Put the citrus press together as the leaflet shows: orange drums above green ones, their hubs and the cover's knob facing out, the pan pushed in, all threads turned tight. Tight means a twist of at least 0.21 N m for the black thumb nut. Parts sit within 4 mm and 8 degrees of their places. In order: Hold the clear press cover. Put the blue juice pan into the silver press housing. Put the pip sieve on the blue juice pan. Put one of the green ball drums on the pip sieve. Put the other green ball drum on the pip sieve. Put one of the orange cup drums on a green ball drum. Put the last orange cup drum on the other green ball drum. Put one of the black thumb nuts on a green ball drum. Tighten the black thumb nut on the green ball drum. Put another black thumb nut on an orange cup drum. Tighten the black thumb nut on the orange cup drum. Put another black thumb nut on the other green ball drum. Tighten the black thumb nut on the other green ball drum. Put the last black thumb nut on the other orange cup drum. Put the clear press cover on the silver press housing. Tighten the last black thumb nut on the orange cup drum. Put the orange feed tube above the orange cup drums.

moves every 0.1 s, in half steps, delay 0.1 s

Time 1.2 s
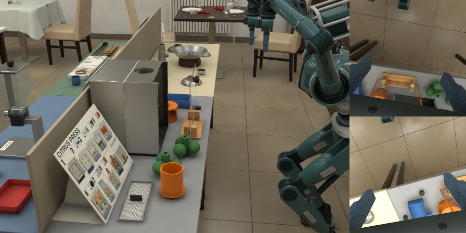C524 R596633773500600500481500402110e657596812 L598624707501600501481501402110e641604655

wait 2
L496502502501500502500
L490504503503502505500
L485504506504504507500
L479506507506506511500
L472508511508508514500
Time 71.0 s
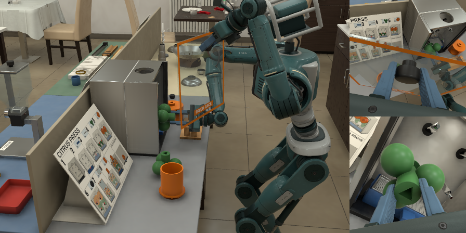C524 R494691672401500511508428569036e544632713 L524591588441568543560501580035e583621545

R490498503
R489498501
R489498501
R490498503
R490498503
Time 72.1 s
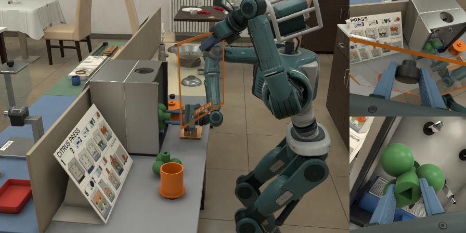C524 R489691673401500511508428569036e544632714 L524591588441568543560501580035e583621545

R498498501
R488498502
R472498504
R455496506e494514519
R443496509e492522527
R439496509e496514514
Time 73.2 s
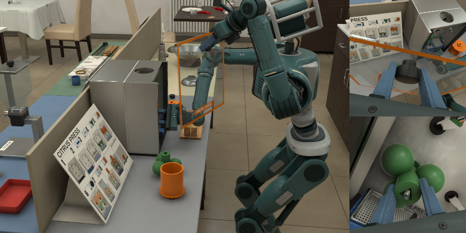C524 R469691675401501511507429570036e542636718 L524591588441568543560501580035e583621545

hold
R500498500501500502500
hold
hold
hold
R503498501500500500522
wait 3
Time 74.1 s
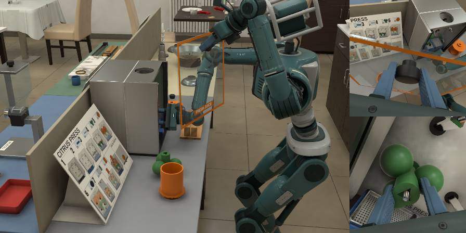C524 R469691675401500511507428569046e542636718 L524591588441568543560501580035e583621545

hold
R518500499500502500500
R542498497
R572500490498500496500
R594502489497500490500e504476498
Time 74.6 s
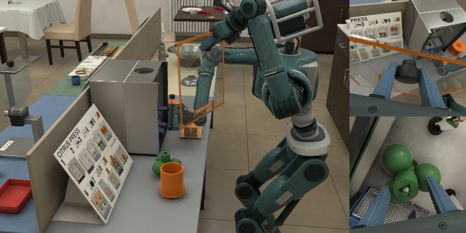C524 R473691675401500511508428569058e542635718 L524591588441568543560501580035e583621545

R599504489498500480500
R588506490498500471500
R569508492496500472500
R550508495496500477500
R529504498499500485500
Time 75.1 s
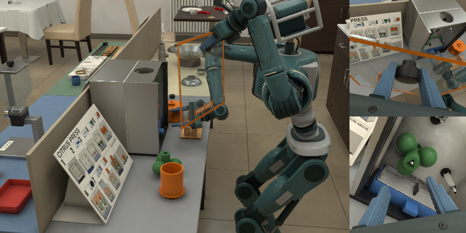C524 R496692672402519510494430571058e543629720 L524591588441568543560501580035e583621545

R511500499
hold
hold
hold
B500502500
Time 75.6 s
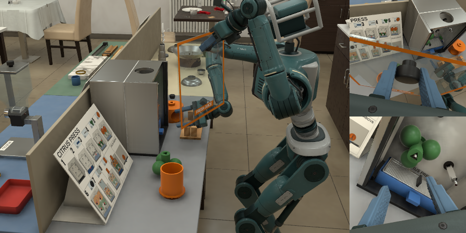C524 R500693672404526510489431571058e543628721 L524591588441568543560501580035e583621545

B501507500
B502514500
B503520501
B504525501
B505529501
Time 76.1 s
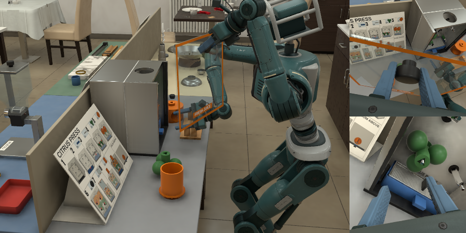C524 R498693665404526510489431571058e542628716 L522591581441568543560501580035e582621540

B505532501
R500500500 B506534501
B506535501
B505534501
B505531501
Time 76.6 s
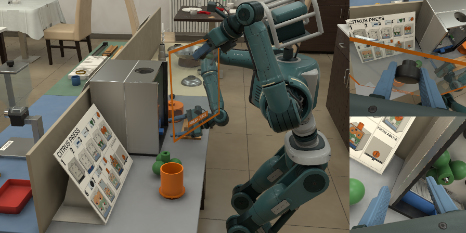C524 R493693647404526510489431571058e536628698 L517591563441568543559501580035e577621522

B504528500
B504523500
B503518501
B502512501
B501506500
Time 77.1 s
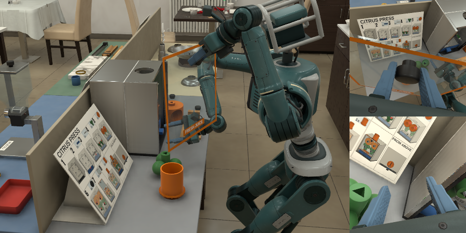C524 R489693634404526510489431571058e532628684 L514591550441568543559501581035e573621508

hold
hold
hold
hold
R507500496504498491500
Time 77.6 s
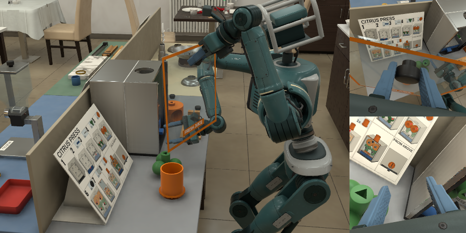C524 R489693633404526510489431571058e532628683 L513591550441568543559501580035e573621507

R511500491508496477500
R516500487513494465500
R518504483517492456500
R513504479518488454500
R507504476515486453500
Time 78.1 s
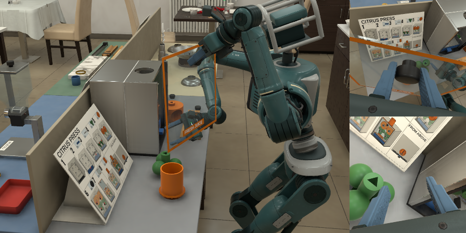C524 R493694630414551509465430562058e532623686 L513591550441568543559501580035e573621507

R501506477514486451500
R495506478512484452500
R489506481511480453500
R490508482509480454500
R491510484509478454500
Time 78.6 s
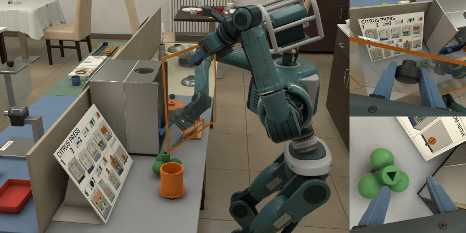C524 R492695624444582506428448546058e533621690 L513591549441568543559501581035e573621507

R490512485506476453500
R491514487504476454500
R493516488503476455500
R496516489501478461500
R500514491498482467500
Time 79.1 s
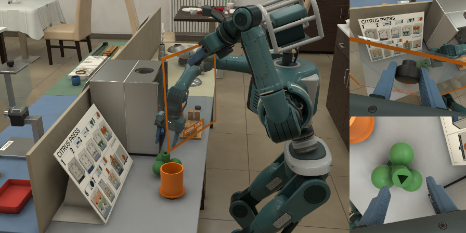C524 R489699620483598502405483526058e531630687 L513591550441568543559501581035e573621507

R500512496498486476500
R501510497499490482500
hold
hold
hold
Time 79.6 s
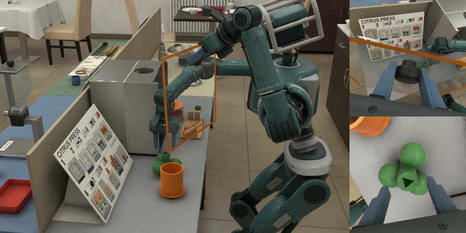C524 R490701618500600501401500517058e531637681 L513591549441568543559501580035e573621507

R501500502500500500500
hold
R501508502
R502520504
R502530504
R502532504498502501500
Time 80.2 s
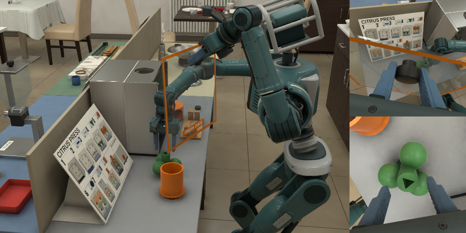C524 R490703619500600501401500517058e530638681 L513591549441568543559501580035e573621507

R502530504
R501526502
R500518500
R502512499
R500506500
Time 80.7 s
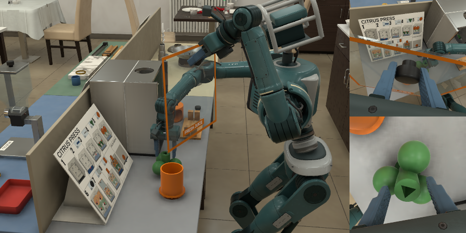C524 R490710619500600500402500518058e530642682 L513591549441568543559501580035e573621507

R500502500
hold
hold
R500500500500500500460
R500500500500500500460
R500498500500500500460
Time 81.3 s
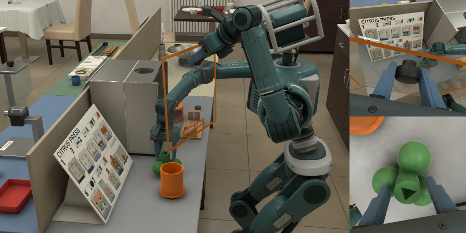C524 R490711619500600500402500518055e530642682 L513591549441568543559501580035e573621507

R500498500500500500460
R500498500500500500462
hold
R500486500501500506500
R500464500502498517500
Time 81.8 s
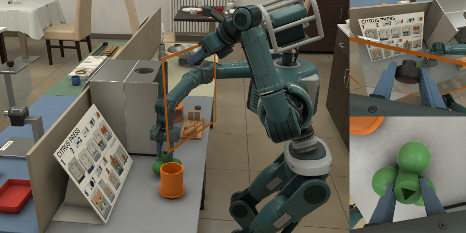C524 R490711619500600500402500518037e530642682 L513591549441568543559501580035e573621507

R501438502506498528500
R505414502508498539500
R513410499507498542500
R523422496507498537500
R528442496505500529500
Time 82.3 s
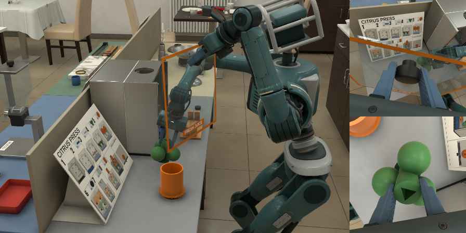C524 R491695619472596505406471516037e532626686 L513591550441568543559501580035e573621507

R528464496504500523500
R525480495502500517500
R522490495502498512500
R514496497502498508500
hold
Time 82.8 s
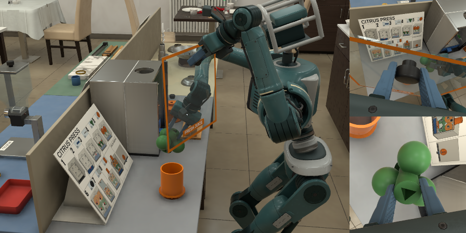C524 R498686618452588508414452514037e535616686 L513591549441568543559501580035e573621507

hold
hold
hold
B500499500
B500496500
B499491500
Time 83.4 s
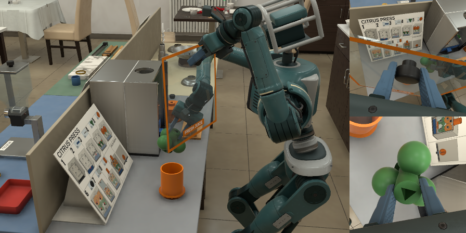C524 R499686618451587508414451513037e535615686 L513591550441568543559501580035e573621507

B499487500
B498483499
B498479499
B498475499
B497471500
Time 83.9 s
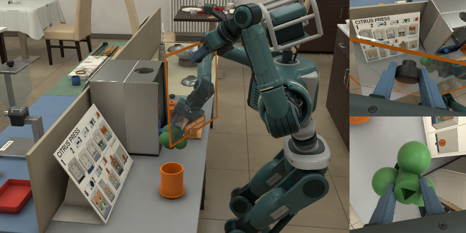C524 R501686627451587508414451513037e537615693 L515591558441568543560501580035e574621515

B497469500
B497467499
B497465499
B497464499
B496463499
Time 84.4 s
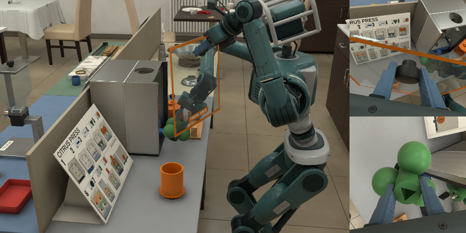C524 R504686645451587508414451513037e540615710 L519591576441568543560501580035e578621532

B496463499
B496462499
B497463499
B497465499
B497467499
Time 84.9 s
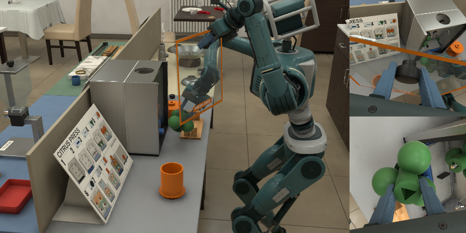C524 R509686666451587509414451514037e545615731 L523591597441568544560501580035e582621552

B497469499
B497472500
B498475500
B498478499
B498482499
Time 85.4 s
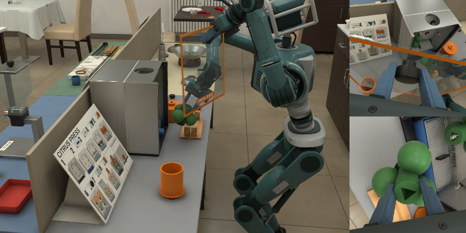C524 R512686681451587509414451514037e549615747 L526591612441568544560501580035e585621568

B499486500
B500491500
B500495500
hold
hold
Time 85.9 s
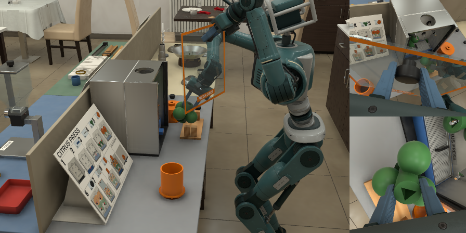C524 R513686687451587509414451514037e550615754 L527591618441568544560501580035e586621575

hold
hold
hold
R498502508502498512500
R493506516505498525500
R490508524504498537500
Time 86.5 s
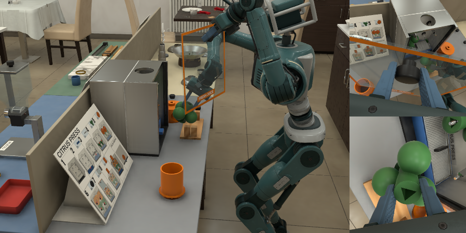C524 R513686687448585509416448513037e551615754 L527591618441568544560501580035e586621575

R490508531506498545500
R491508533509498550500
R492508532509498550500
R494508531509498550500e493526474
R496508530507500551500e486546475
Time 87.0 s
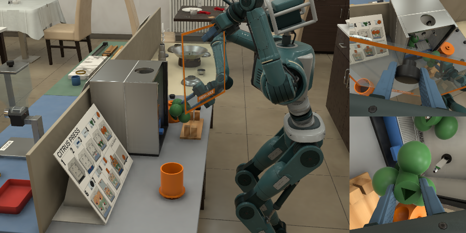C524 R510689695418556512444417507037e552613749 L527591618441568544560501580035e586621575

R495510528506498549500e486556478
R493510524506498549500e488558475
R493510520505498543500
R489504513503498535500
R486500508503500526500
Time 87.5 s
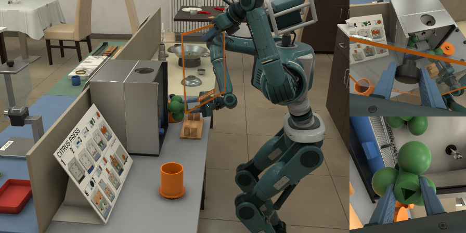C524 R508692702402514512486401501037e549626743 L527591618441568544560501580035e586621575

R489498504503500519500
R495498503
hold
hold
R498498501499500503500
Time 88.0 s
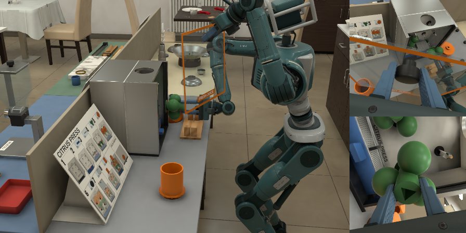C524 R506692703401500512500400499037e549630739 L527591618441568544560501580035e586621575

R494498501
R489498501
R488498502
R489498501
R489498501501502502500
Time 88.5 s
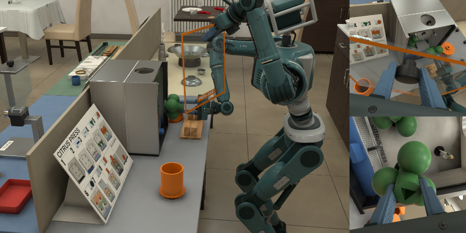C524 R504691704401500512500400500037e549630739 L527591618441568544560501580035e586621575

R490498503e496506509
R490498503e494508515
R490498503e496504514
R489498501e497506511
R489498501e498504508
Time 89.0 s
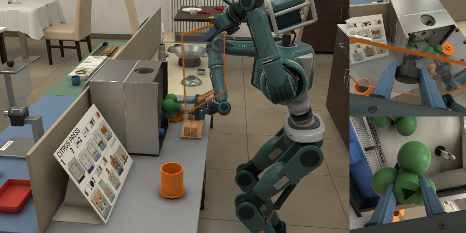C524 R501691704401499513501400499037e548631742 L527591618441568544560501580035e586621575

R489498501e498502505
R489498501
R489498501
R490498503
R490498503
